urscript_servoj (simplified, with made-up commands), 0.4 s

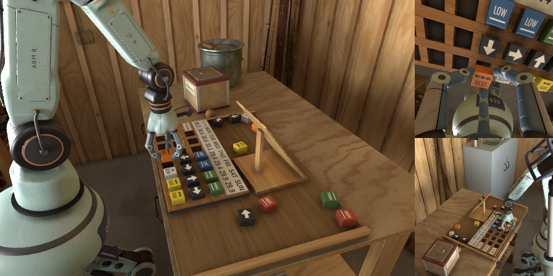R joints -19 0 140 -6 30 129, 257 93 84, 0 1 -100, -26 -96 -1, 40, tips 0 -28 147, 24 14 147, -25 14 146. Torso joints 211. Base. Camera 200 -645 586, 21 82 -53, 96 -27 -4
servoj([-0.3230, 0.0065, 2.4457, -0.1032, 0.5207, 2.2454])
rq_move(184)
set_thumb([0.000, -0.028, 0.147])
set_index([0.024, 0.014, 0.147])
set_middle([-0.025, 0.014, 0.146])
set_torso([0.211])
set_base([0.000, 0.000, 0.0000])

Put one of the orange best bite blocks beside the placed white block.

servoj([-0.3248, 0.0273, 2.4505, -0.1144, 0.4988, 2.2567])
rq_move(211)
set_thumb([0.000, -0.024, 0.146])
set_index([0.018, 0.010, 0.145])
set_middle([-0.020, 0.011, 0.145])
